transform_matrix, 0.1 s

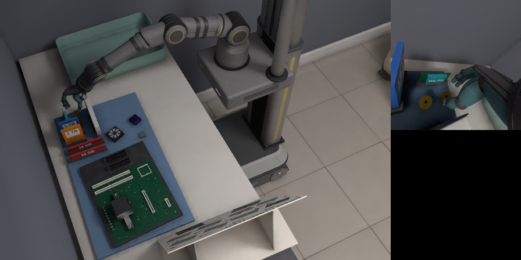R 726 -43 62, 17 17 -97, 69 -72 0, 38, tips 13 14 105, 20 65 106, 5 65 105. Base. Camera 723 1138 1398, -23 -54 -81, -91 42 -2
matrix: 0.698 0.694 0.174 0.726 0.673 -0.720 0.170 -0.043 0.243 -0.001 -0.970 0.062; gripper: 0.038; thumb: 0.013 0.014 0.105; index: 0.020 0.065 0.106; middle: 0.005 0.065 0.105
base: 0.000 0.000 0.000

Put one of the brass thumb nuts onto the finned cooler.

matrix: 0.698 0.695 0.173 0.726 0.674 -0.719 0.169 -0.043 0.242 -0.001 -0.970 0.061; gripper: 0.037; index: 0.020 0.064 0.105; middle: 0.006 0.064 0.106
